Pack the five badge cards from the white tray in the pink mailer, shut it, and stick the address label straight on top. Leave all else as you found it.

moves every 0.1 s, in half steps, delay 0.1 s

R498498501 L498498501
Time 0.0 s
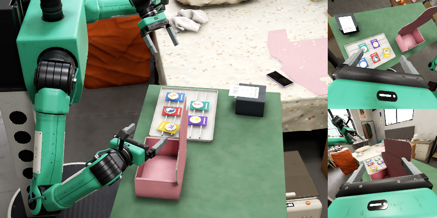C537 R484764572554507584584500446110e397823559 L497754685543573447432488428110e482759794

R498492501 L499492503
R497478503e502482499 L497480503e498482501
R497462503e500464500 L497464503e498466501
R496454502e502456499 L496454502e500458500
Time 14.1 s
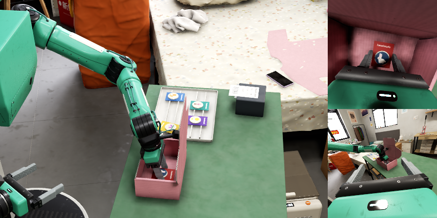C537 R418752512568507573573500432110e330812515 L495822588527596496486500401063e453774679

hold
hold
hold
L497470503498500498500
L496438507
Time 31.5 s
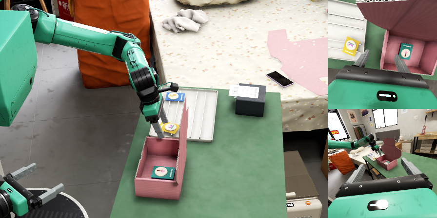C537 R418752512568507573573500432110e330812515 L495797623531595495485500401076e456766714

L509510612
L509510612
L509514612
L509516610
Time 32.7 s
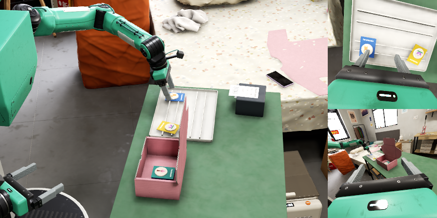C537 R418752512568507573573500432110e330812515 L502808692532595495486500401076e427761765

L507510565
L501504533
L500500510
hold
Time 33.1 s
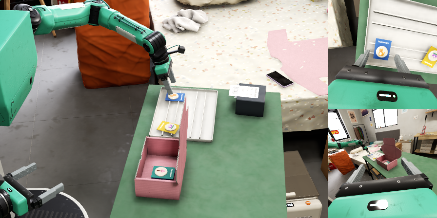C537 R418752512568507573573500432110e330812515 L503810703532595495486500401076e420758772

hold
L505524497
L513550495
L513556497
L507544497
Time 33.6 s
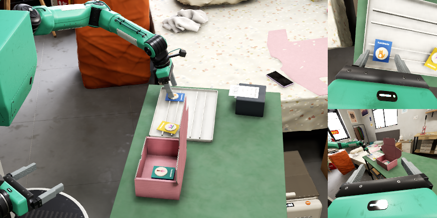C537 R418752512568507573573500432110e330812515 L505817703532595496486500401076e421762769

L502522500
L498506500
hold
hold
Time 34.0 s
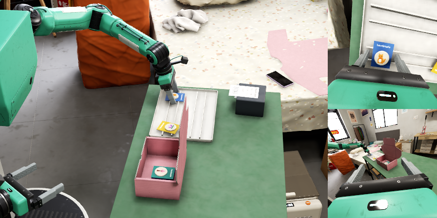C537 R418752512568507573573500432110e330812515 L506822703532595496486500401076e421763769

L498498500500500500477
hold
hold
hold
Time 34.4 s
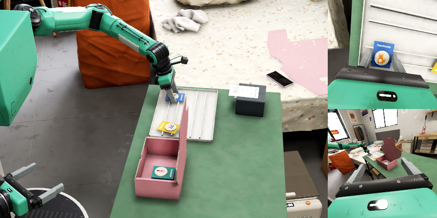C537 R418752512568507573573500432110e330812515 L506822703532595496486500401057e421763769

hold
L498498502500500500494
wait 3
L494470499500500500490
L489442496
L483426474
L482426449
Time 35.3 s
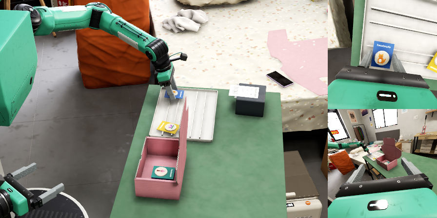C537 R418752512568507573573500432110e330812515 L504814702532595496486500401057e422760770

L486446421
L490468404
L491480396
L489484396
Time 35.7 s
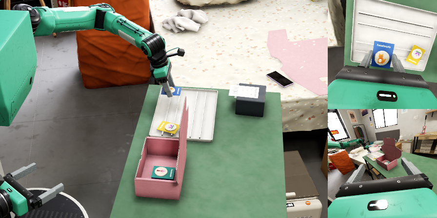C537 R418752512568507573573500432110e330812515 L502804686532595496486500401057e429761763

L489484396
L491484396
L491482396
L489484397
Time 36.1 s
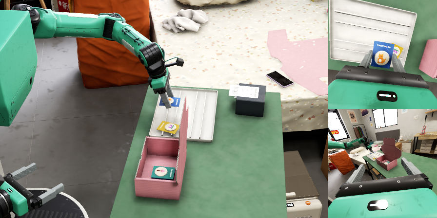C537 R418752512568507573573500432110e330812515 L500801660531595496486500401057e444765742

L489484397
L489486397
L487486397
L485486397
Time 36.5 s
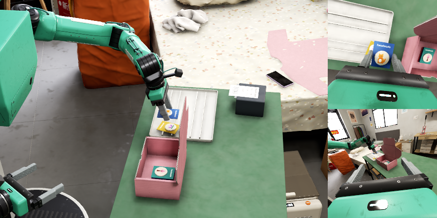C537 R418752512568507573573500432110e330812515 L499798640531595496486500401057e451766728

L485490399
L485490399
L485488399
L485490399
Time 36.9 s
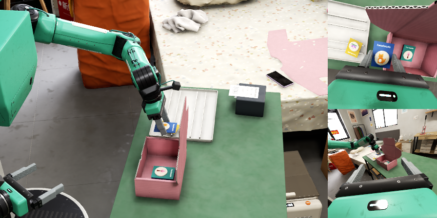C537 R418752512568507573573500432110e330812515 L496796617531595496486500401057e457766707

L485496399498502500500
L486508403498502502500
L493540427500500502500
L500572453501500504500
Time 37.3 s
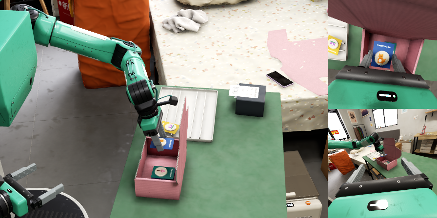C537 R418752512568507573573500432110e330812515 L494796595530595495485500401057e458764686

L503584478
L503576495498500502500
L502560502
L502538502
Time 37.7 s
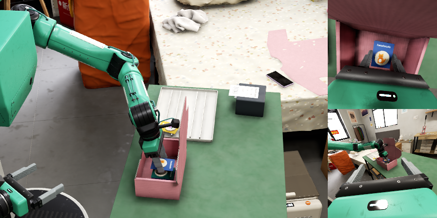C537 R418752512568507573573500432110e330812515 L494813588528596496485500401057e455770679

L500520502
hold
hold
hold
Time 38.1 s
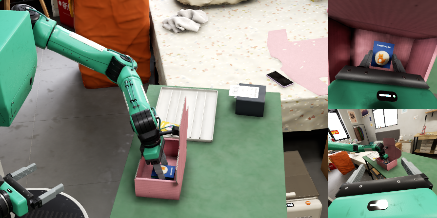C537 R418752512568507573573500432110e330812515 L495818587528596496485500401057e454772679

hold
hold
L499496504
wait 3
L498498502500500500519
hold
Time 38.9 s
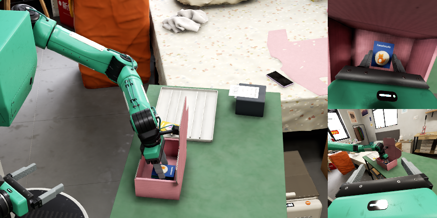C537 R418752512568507573573500432110e330812515 L495818588528596496485500401057e454772679

hold
hold
hold
hold
L497468505
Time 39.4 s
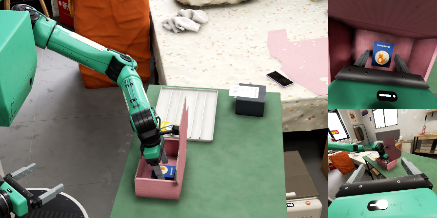C537 R418752512568507573573500432110e330812515 L495818588528596496485500401076e454772679

L496436509500500498500
L496412518499502496500
L494406529499502496500
L500424559500504498500
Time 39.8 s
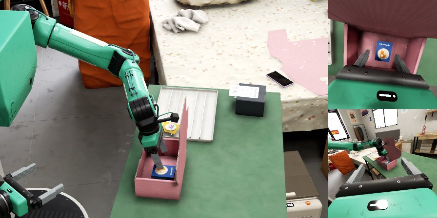C537 R418752512568507573573500432110e330812515 L494801591530595495485500401076e457766684

L504456589500508498500
L506484606500512500500
L507500610500512500500
L507506610500512500500
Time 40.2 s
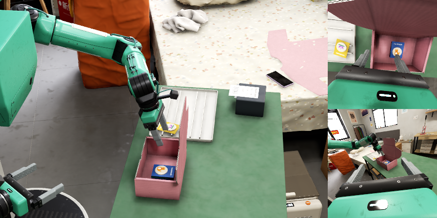C537 R418752512568507573573500432110e330812515 L495796609531595493478500402076e458764698

L507508610500512500500
L507514610500512500500
L504522607500512500500
L503532603500512500500
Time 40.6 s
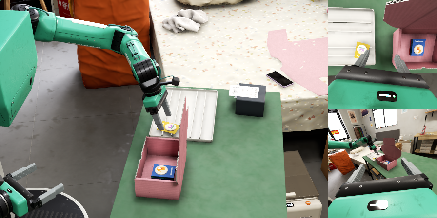C537 R418752512568507573573500432110e330812515 L496798633530595490469500405076e454765722

L503540595500512500500
L500540576500510500500
L497534554500508500500
L496520528
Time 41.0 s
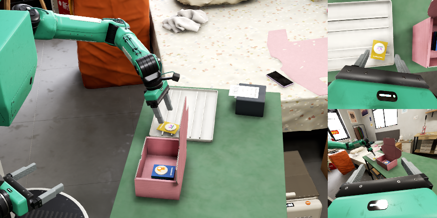C537 R418752512568507573573500432110e330812515 L497807651530595488461500408076e444767741

hold
hold
hold
L504514499
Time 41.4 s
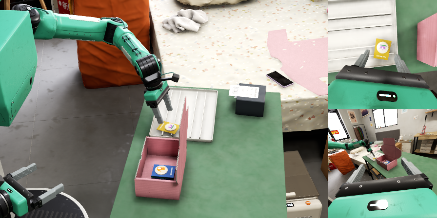C537 R418752512568507573573500432110e330812515 L496809653530595487460500408076e442767744

L509534496
L509544494
L507546495
L502538498
